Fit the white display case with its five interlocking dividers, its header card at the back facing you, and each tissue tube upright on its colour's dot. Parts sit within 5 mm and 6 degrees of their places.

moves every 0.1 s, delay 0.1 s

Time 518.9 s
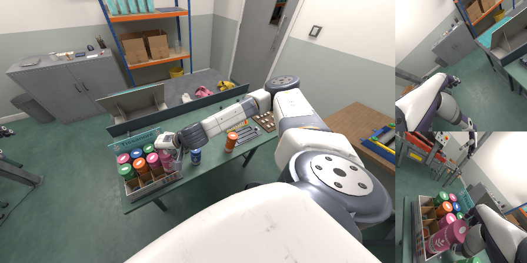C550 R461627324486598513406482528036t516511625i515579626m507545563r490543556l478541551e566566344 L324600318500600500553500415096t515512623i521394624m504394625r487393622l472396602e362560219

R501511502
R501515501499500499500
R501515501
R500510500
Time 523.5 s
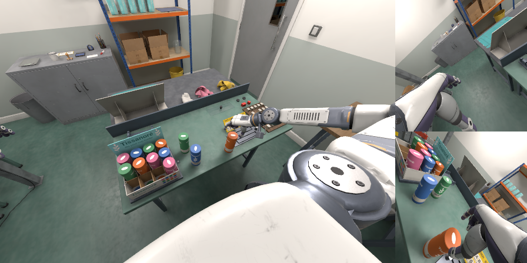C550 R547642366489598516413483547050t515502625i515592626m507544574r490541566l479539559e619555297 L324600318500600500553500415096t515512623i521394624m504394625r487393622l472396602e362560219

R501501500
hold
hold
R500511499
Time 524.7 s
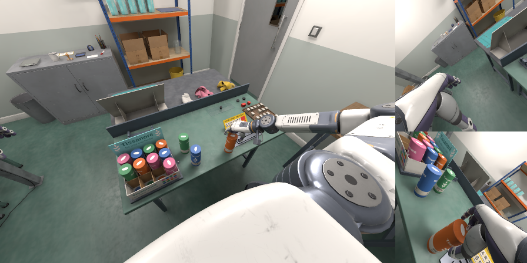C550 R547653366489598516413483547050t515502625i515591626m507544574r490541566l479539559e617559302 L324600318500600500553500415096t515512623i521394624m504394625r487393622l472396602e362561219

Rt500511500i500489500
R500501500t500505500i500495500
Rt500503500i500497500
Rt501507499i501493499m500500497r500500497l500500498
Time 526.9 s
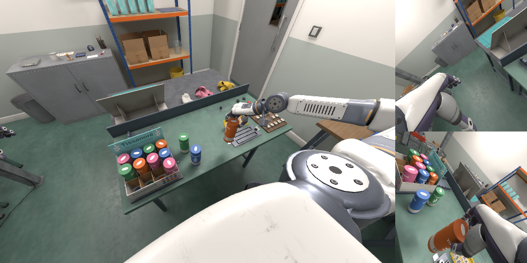C550 R539616363490598516413483547035t515513624i515580625m507545562r490542556l478542551e621551290 L324600318500600500553500415096t515512623i521394624m504394625r487393622l472396602e362560219

R452479483500497500500
R447491481500497500500
R446498480500496500500
R446500480499497501500
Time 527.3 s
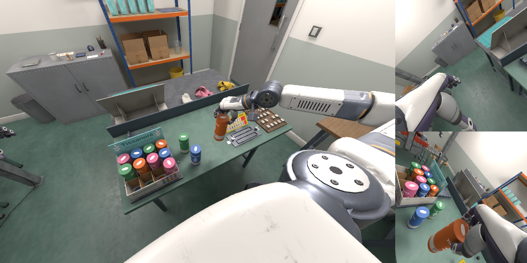C550 R520609356489598516412483544035t515513625i515580625m507545562r490542556l478542551e617553301 L324600318500600500553500415096t515512623i521394624m504394625r487393622l472396602e362560219

R447500479499497501500
R448500477500497501500
R449500474500497500500
R450500471500497500500
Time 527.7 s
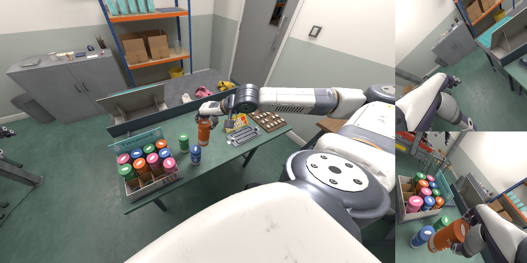C550 R499609348488598515410483539035t515513625i515580625m507545562r490542556l478542551e606558318 L324600318500600500553500415096t515512623i521394624m504394625r487393622l472396602e362560219

R451500468500497500500e459512541
R454500467500497500500e456511538
R455499467500497500500
R455499465500496501500t502512499i500488499r500501500
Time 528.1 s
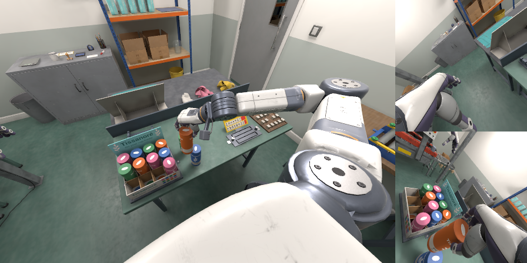C550 R480608335487598515408483536035t515513625i515580625m507545562r490542556l478542551e588562333 L324600318500600500553500415096t515512623i521394624m504394625r487393622l472396602e362560219

R455500465500496500500
R455500464500497500500
R455502466500497500500e432512520
R455507467500496500500e434512514
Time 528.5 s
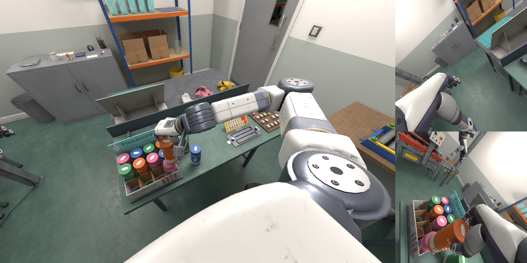C550 R462609321487598514407483531035t516512625i514580625m507545562r490543556l478542551e563569344 L324600318500600500553500415096t515512623i521394624m504394625r487393622l472396602e362560219

R461518476e447517507
R473534489e469525499
R486542501e490526495
R495538507500499501500t499513499e503521494
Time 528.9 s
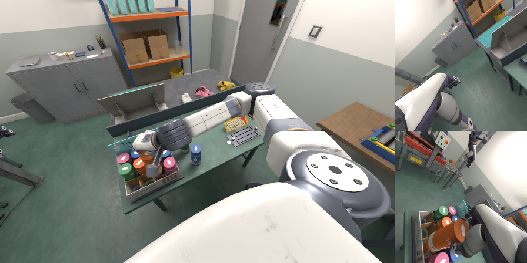C550 R448618314487598514406483529035t516512625i514580625m507545562r490543556l478542551e549577345 L324600318500600500553500415096t515512623i521394624m504394625r487393622l472396602e362560219

R500526507e505513495
R501513504
hold
hold
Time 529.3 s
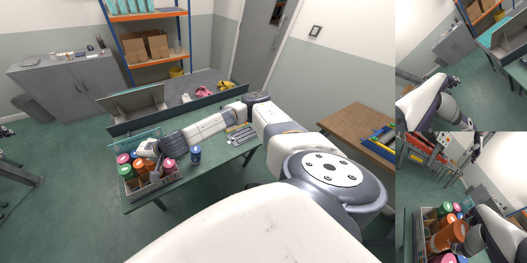C550 R447627316486598513406483528035t515513625i514580625m507545562r490543556l478542551e550580344 L324600318500600500553500415096t515512623i521394624m504394625r487393622l472396602e362560218

hold
hold
hold
R501505502500501498500
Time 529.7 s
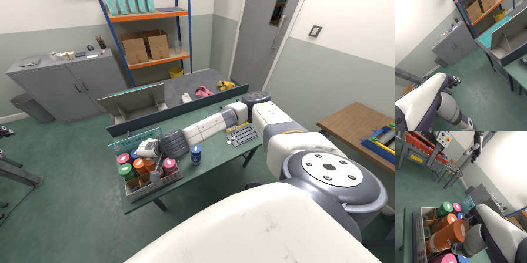C550 R447627316486598513406482528035t515513625i514580625m507545562r490543556l478542551e550580344 L324600318500600500553500415096t515512623i521394624m504394625r487393622l472396602e362560219

R501511503500501497500
R500515502
R500515501
R500510500
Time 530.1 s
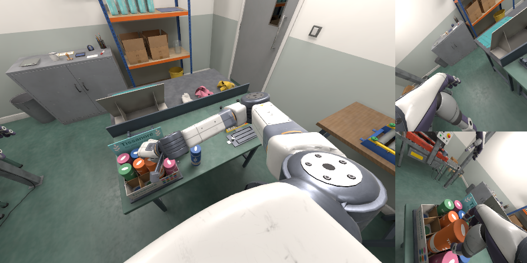C550 R447632316489598513405485528035t515513625i514580625m507545562r490543556l478542551e550582343 L324600318500600500553500415096t515512623i521394624m504394625r487393622l472396602e362560219

R500505500
R500501500
hold
hold
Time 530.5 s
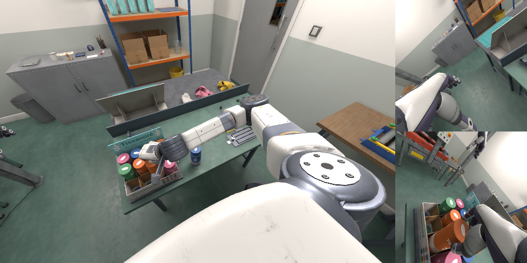C550 R447634316488598513405485528035t515513625i514580625m507545562r490543556l478542551e550583343 L324600318500600500553500415096t515512623i521394624m504394625r487393622l472396602e362560219

R500512500
R500525500
R501535500
R500536500e501516493
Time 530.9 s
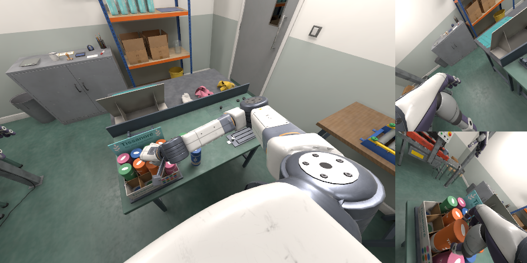C550 R447640317488598513405485529035t515513625i514580625m507545562r490543556l478542551e550588341 L324600318500600500553500415096t515512623i521394624m504394625r487393622l472396602e362560219

R500530500
R500521499
R500511499
R500505500t500509499i502491499
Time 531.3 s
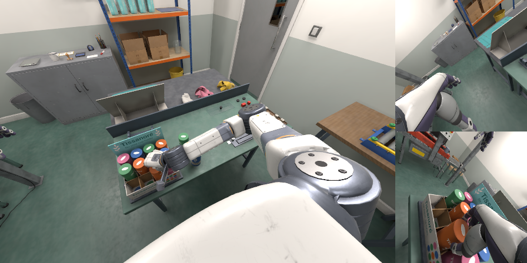C550 R447651316489598513405485529035t515513625i514580625m507545562r490543556l478542551e550592339 L324600318500600500553500415096t515512623i521394624m504394625r487393622l472396602e362560219

Rt500503500i501497500
Rt501499500i500501500
R500500500t500497500i499503500
Rt500495500i499505500
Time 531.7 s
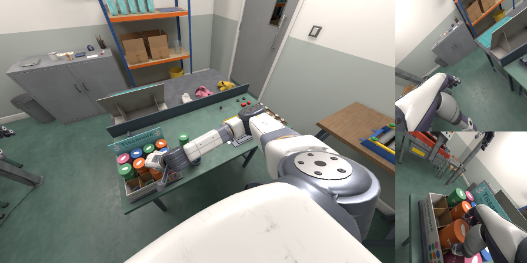C550 R447652317488598513405485529037t515511625i515582625m507545562r490543556l478542551e550592339 L324600318500600500553500415096t515512623i521394624m504394625r487393622l472396602e362560219

Rt500495500i500505500m500499505r500498503l500500503
Rt501498500i501503500m500499506r500497504l500499503
Rm500500506r500498506l501498506
R500494499m500500506l500499503
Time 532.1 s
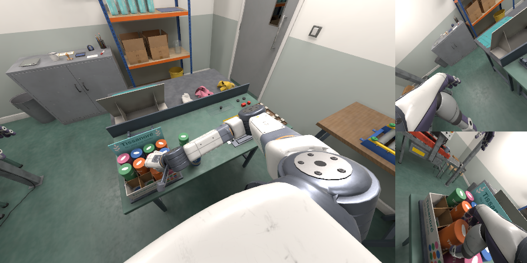C550 R447651317488598513405485529043t515507625i515587625m507544568r490541559l478541554e550592339 L324600318500600500553500415096t515512623i521394624m504394625r487393622l472396602e362560219

R501482499m500500505l500500503
R506473507t500495500i500505500m500499504r500500502l500500502
R514471520r500500502
R521473534r500500502e531468507
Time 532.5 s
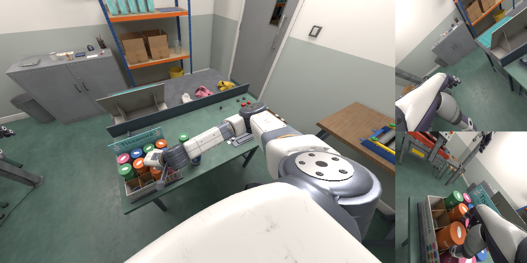C550 R449644318488598514405485529047t515505625i515589626m507543573r490540564l478540558e554587341 L324600318500600500553500415096t515512623i521394624m504394625r487393622l472396602e362560219

R524476541r500500502l501500501e536465505
R525478544499500501500
R525479544
R525478544500500501500l500499501
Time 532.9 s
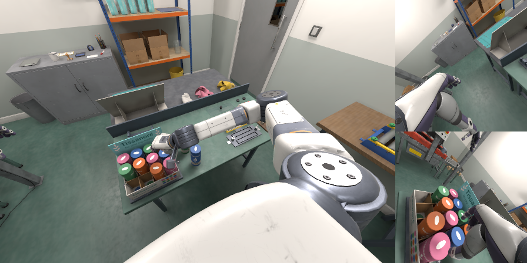C550 R458635334488598513405484529050t515502625i515591625m507543574r490540566l479540559e568574341 L324600318500600500553500415096t515512623i521394624m504394625r487393622l472396602e362560218

R525478544
R525479544
R525479545
R524486542500500501500e520480492
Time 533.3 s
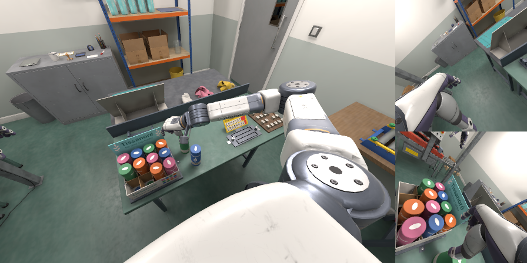C550 R468626352487598513406484528050t515502625i515591625m507543574r490540566l478539560e580564338 L324600318500600500553500415096t515512623i521394624m504394625r487393622l472396602e362560219

R523498539
R517517530
R509537516
R502545504
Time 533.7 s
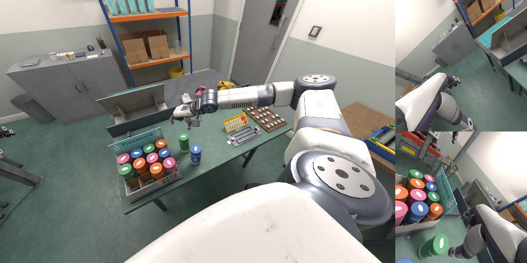C550 R476628366486598513406483528050t515502625i515591625m507543574r490540566l478539560e583563337 L324600318500600500553500415096t515512623i521394624m504394625r487393622l472396602e362560219

R500539500
R500525500
R500512499
hold
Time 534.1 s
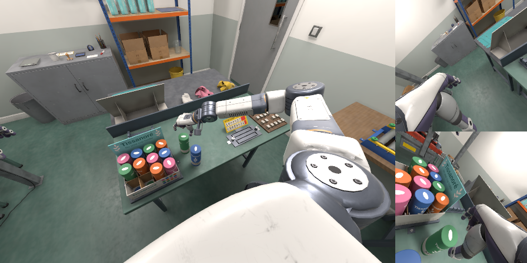C550 R477641366486598513406483528050t515502625i515591625m507543574r490540566l478539560e581568337 L324600318500600500553500415096t515512623i521394624m504394625r487393622l472396602e362560218

hold
hold
hold
R499511499
R498522499
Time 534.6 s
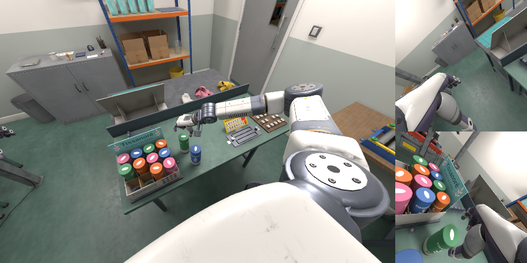C550 R477642366486598513406483528050t515502625i515591625m507543574r490540566l478539560e581569337 L324600318500600500553500415096t515512623i521394624m504394625r487393622l472396602e362560219

R498529499
R499525500
R500516500
hold
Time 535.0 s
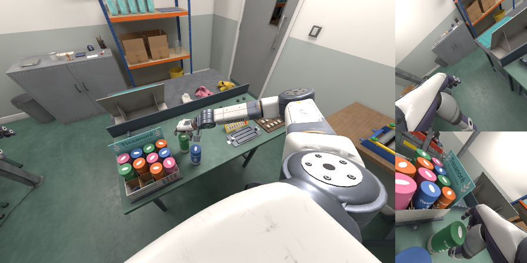C550 R476652365486598513406483528050t515502625i515591625m507543574r490540566l478539560e579574337 L324600318500600500553500415096t515512623i521394624m504394625r487393622l472396602e362560218

hold
Rt500505500i500494500
Rt500511500i500488500
R500501500t500511500i500489500
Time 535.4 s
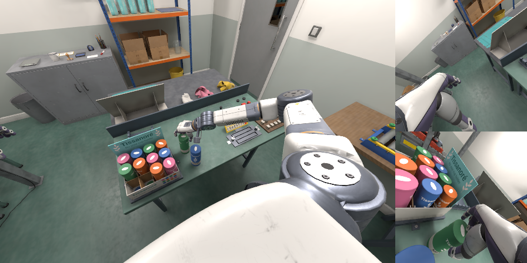C550 R476652365486598513406483528046t516505625i515588626m507543574r490540566l478539560e579574337 L324600318500600500553500415096t515512623i521394624m504394625r487393622l472396602e362560219

Rt500509500i500496500
Rt500499500i500499500
Rt500503500i500494500m500500499r500500499l501500499
Rt500507499i501489499m500500497r500500497l501500497
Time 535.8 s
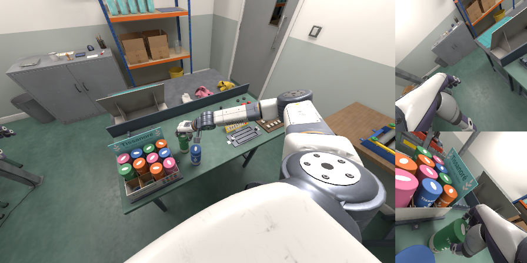C550 R476653365486598513406483528037t515510625i515582626m507543574r490540566l478539560e579575337 L324600318500600500553500415096t515512623i521394624m504394625r487393622l472396602e362560219

Rt500511499i501488499
Ri501490499m500500497r500500497l501500497
Rt501513499i501488499m500500497r500500497l501501497
Rm500500497
